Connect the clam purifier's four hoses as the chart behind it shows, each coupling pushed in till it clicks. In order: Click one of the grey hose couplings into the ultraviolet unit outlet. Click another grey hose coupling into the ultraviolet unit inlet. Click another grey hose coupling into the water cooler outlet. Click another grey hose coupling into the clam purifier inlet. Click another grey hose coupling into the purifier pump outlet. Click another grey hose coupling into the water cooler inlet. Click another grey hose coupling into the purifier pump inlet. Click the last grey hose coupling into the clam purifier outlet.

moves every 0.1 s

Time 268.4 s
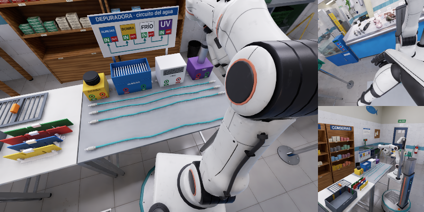C555 R584579358579560516503521402136t521485675i530648677m506649678r482650673l460647646e534531279 E504555

R500499499
Ri499500500m500498500
Ri497500500m500473498r500485502l500497502
R501500499i494500500m501437479r501441491l502469509
Ri493500499m502422446r502416458l509424494
Rm503444439r503429424l511413454
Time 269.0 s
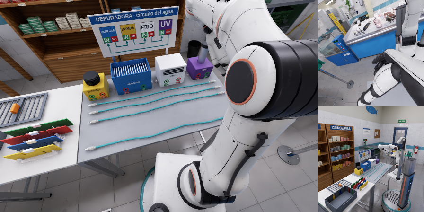C555 R584580358579560516503521402104t521484675i523646677m507573640r484574647l466589650e534531279 E504555

Rm502477456r501467433l506445432
Rm501495483r501494465l502484452
Rm500498491r501500492l499503479
Rm500500493r501500498l501502495
Rm500500495l501501496 B500496505
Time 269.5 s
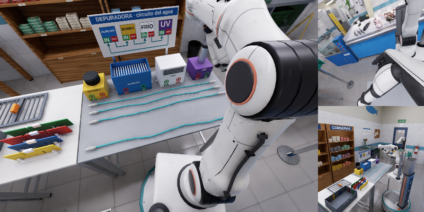C555 R584579358579560516503521402097t521484675i522643678m509562606r486557595l469556587e534531279 E504555

Rl501500498 B500484517
Rl500500498 B500469533
B501457547
B501448558
B502444563
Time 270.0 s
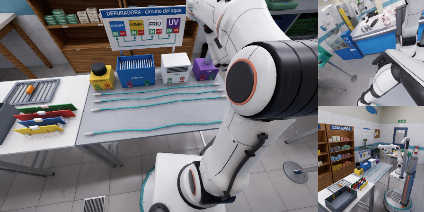C555 R584579358579560515503521402097t521484675i522643678m509562606r486557594l469556585e534531279 E504555

Rl501500500 B502444563
B502450556
B501458547
B500471533
B500486517
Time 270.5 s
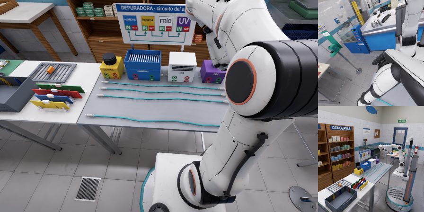C555 R584580358578560516503521402097t521484675i522643678m509562606r486557594l470556585e533531279 E504555

hold
hold
hold
hold
hold
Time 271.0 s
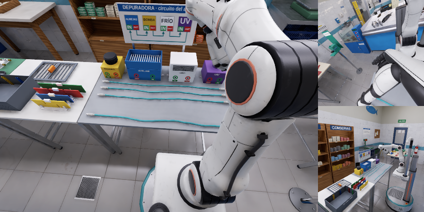C555 R584579358579560516503521402097t521484675i522643678m509562606r486557594l470556585e534531279 E504555

E493496
E480490
E472486
E477488
hold
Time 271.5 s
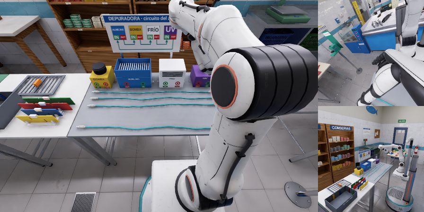C552 R571581365577560523513521403097t521484675i522643678m509562606r486557594l470556585e529532282 E499552

hold
hold
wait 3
R502503499499500501500t500503501i499499500
R504507498498500503500t500508501i499494500
R506514497496500506500t500511501i500491500
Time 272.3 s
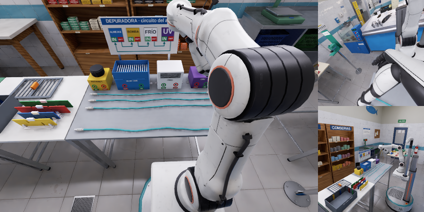C552 R570582366576561523514520403094t522486676i521640679m509562606r486557594l470556585e529532282 E498552

R509521497494500508500t500512501i500493499
R512530497492500511500t499512500
R515538496491500514500t500512500i500495499
R516543495491501517500t500511500i500491500
R517545494491501519500t500511500i500490500
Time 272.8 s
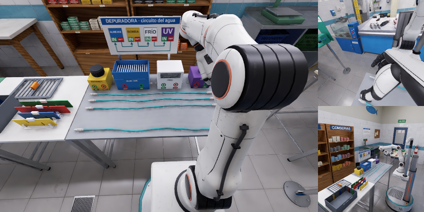C552 R576602364559580512509507401066t521507677i521626678m509562606r486557594l470556585e532534288 E498552

R518548494493501521500t500511500i500490500
R517547494495501521500t500510500i500490499
R516544494496502519500t500508496i500490492
R514539495498502517500t500508491i500488485
R512533495499501515500t501510483i502488480
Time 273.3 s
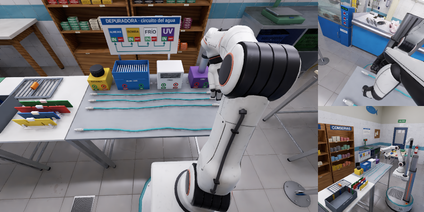C552 R583628360527596501504499400041t521523673i522608670m509562606r486557594l470556585e539538296 E498552

R509525495500501512500t501507485i502490486
R506516496501501508500i502490494
R504509498501500504500t501506494i500498499
R501503499501500502500t502511496i501495500
R500500499t501507497i501495497m500500498r500501498l500500499
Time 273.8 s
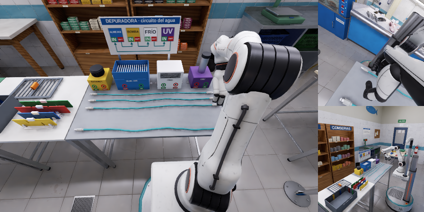C552 R585637359514599500503500400023t523535656i524596657m509562605r486557594l470556585e543540299 E498552

Rt500498499i500497500m500501500r500501500l500499500
Rt500499499m500500501
Rt500502499i500498500m500500501r500500501l501500500
Rt501513496i502489495m500500497r500500496l501501497
R500499498t500502500i500499499m500501500r500500499l500501500
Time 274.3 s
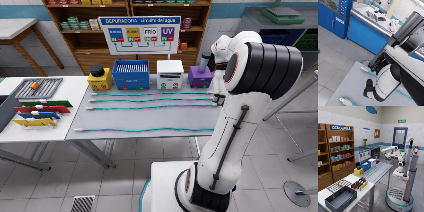C552 R585637359514599501503500400018t524538654i524592656m509561605r486557594l470555585e543539299 E498552

Rt500500501i499503501m500500501r500500501l500500501
Ri499506503r500500502
Rm500500501
hold
hold
R499502503
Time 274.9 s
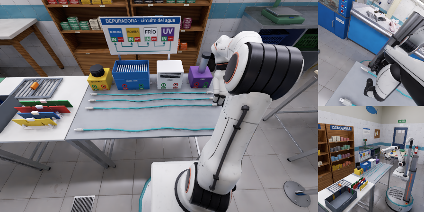C552 R585637359514599501503500400016t524540654i524593657m509562605r486557594l470555585e543539298 E498552

R499506508
R499512516501500500500
R499518524503500500500
R498524531503500500500
R498528535504500500500
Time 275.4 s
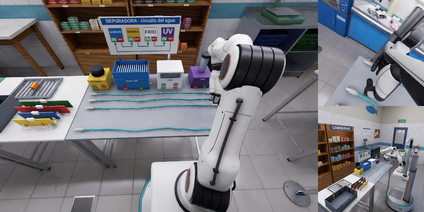C552 R585644368514599502503502400016t524540654i524593657m509562605r486557594l470555585e545545308 E498552

R498529532504500500500
R499528525504500500500
R499524515
R499518507
R500512503
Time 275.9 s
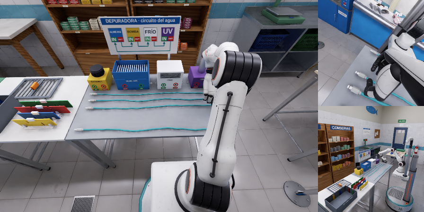C552 R584659382514599505502505400016t524540655i524593657m509562605r486557594l470555585e546555319 E498552

R500507501502499501500
hold
hold
hold
hold
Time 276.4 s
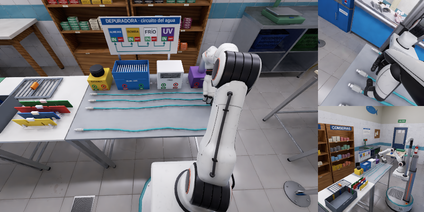C552 R584662383513599507503507400016t524540655i524593657m509562605r486557594l470555585e547555319 E498552

R503501498
R506503498
R511506497
R514509496
R513510496
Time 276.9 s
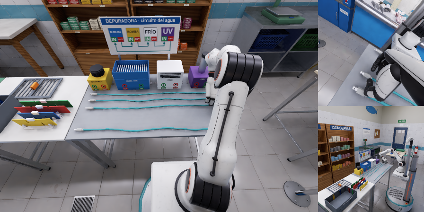C552 R589665381513599507503507400016t524540655i524593657m509562605r486557594l470555585e549556320 E498552

R508509496
R504507494500501499500
R501505492499502499500
R500502490497503500500
R500500489495503500500
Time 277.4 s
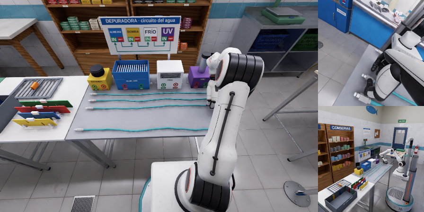C552 R591668377514599504499504400016t524540655i524593657m509562605r486557594l470555585e550557321 E498552

R499499493496503500500
R499500497497503500500
R500500500
R500500502
hold
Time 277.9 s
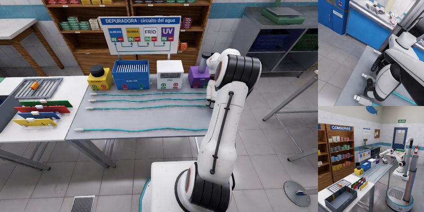C552 R591669377514599499496500400016t524540654i524593657m509562605r486557594l470555585e551559322 E498552

hold
hold
R500500500
R500501501
R500502501
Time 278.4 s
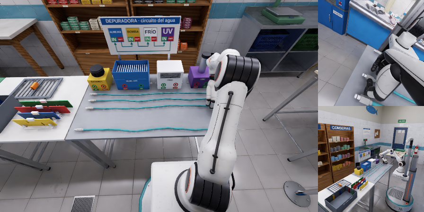C552 R591669377514599499496500400016t524540655i524593657m509562605r486557594l470555585e551560323 E498552

R500502501
R500502502
R499502502500499500500
R499502501
R500503501
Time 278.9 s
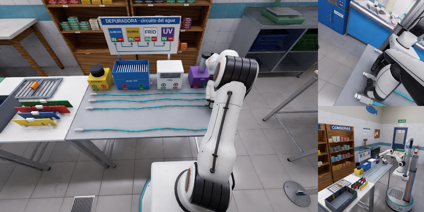C552 R591670378514599499497500400016t524540654i524593657m509562605r486557594l470555585e551561324 E498552

R500503502
R500503502
R500502501
R500499499
hold
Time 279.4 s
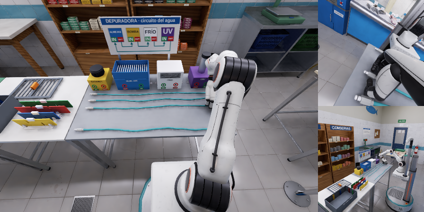C552 R591672379514599499497500400016t524540654i524593657m509562605r486557594l470555585e551563325 E498552

hold
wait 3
Rt501501500i500499500
Rt500506500i500495500
hold
Rt500504500i501495500
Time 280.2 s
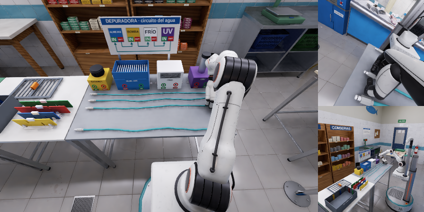C552 R591672379514599499497500400010t524545654i525590657m509562605r486557594l470555585e551562325 E498552

Ri501495500
Rt500501500i500495500
Rt500502500i500495500
Rt500503500i500495500
Rt500499500i500499499
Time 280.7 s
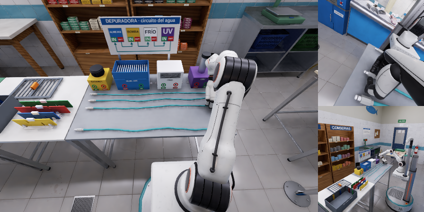C552 R591672379514599499497500400005t524547655i525584657m509562605r486557594l470555585e551562325 E498552

Rt501503498i501496497m500500498r500500498l500500498
Rt501507496i502492495m500499495r500500496l501500496
Rt501510496i502491496r500500496l501501496
Rm500500495r500500496l501501496
Rt501510497i501491497m500500495r500500496l501501496
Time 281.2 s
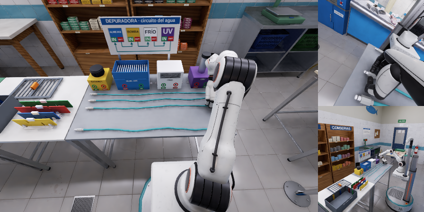C552 R591672379514599499497500400003t524548654i526582656m509561600r486557589l470556581e551562325 E498552

Ri501491496r500500496
Rm500500496r500501496l500501497
Rt501510496m500500496r500501496l500501497
hold
R499498499m500501496r499501496l500501497
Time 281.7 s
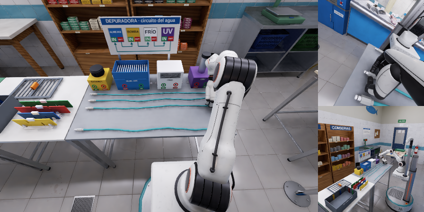C552 R591672379514599499497500400003t524548654i526582656m509561593r486558583l470558575e551562325 E498552

R499495499
R499491499501499500500
R499487499501498500500m500502498r500502498l500501498
R498484500500495499500
R496484501500491498500
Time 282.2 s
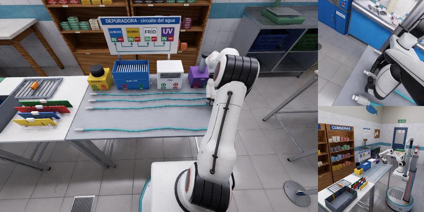C552 R590666379514599501501501400004t524548654i526582656m509564589r486560580l469559572e550559323 E498552

R494487501501487498500
R492490501502484497500
R491491501502481496500
R490492501501479496500
R491493502501479496500
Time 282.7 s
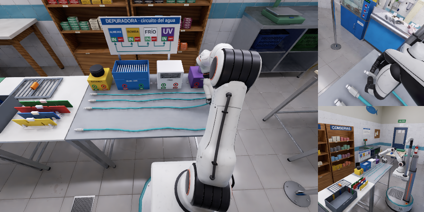C552 R586661381518598509533502406004t524548654i526582656m509564589r486560579l469559572e542551315 E498552

R491494502502480496500
R491493501502480496500
R490493501502479497500
R490493502502479497500
R490494503502479496500
